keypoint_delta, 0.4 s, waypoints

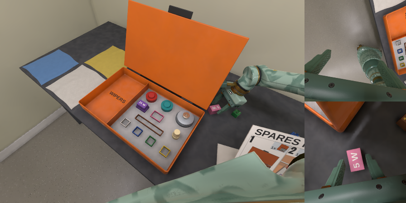R 317 577 380, -36 93 -7, -21 -1 98, 48. L -463 217 193, 0 100 0, 96 0 30, 110. Base. Head -17 54. Camera 618, 0 81 58, 100 0 0

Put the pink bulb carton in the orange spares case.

R495513500 B500500500 E501500
